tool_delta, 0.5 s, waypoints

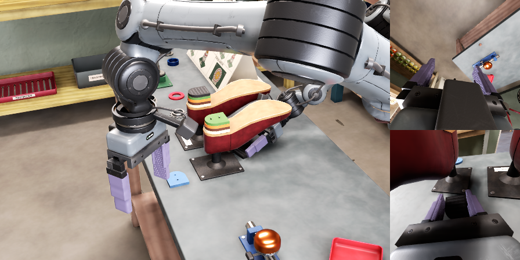R 110 846 1301, -74 36 -57, -60 2 80, 51. L -107 529 702, 0 100 0, 54 0 84, 94. Base. Camera 866, -2 51 86, 100 4 0

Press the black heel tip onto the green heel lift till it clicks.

R495496488500500500494 B500500500
